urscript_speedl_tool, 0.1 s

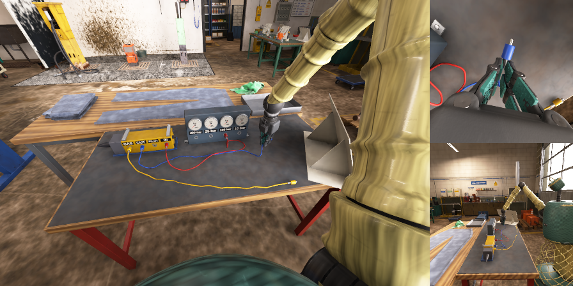R 271 541 644, 8 99 7, 64 0 -77, 7. Base. Head -20 41. Camera 617, 0 65 76, 100 0 0

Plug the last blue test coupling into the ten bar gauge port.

speedl(in_tool([-0.079, -0.044, -0.012, 0.08, 0.05, -0.75]), a=5)
rq_move(255)
set_base([0.000, 0.000, 0.00])
set_head([0.00, 0.00])
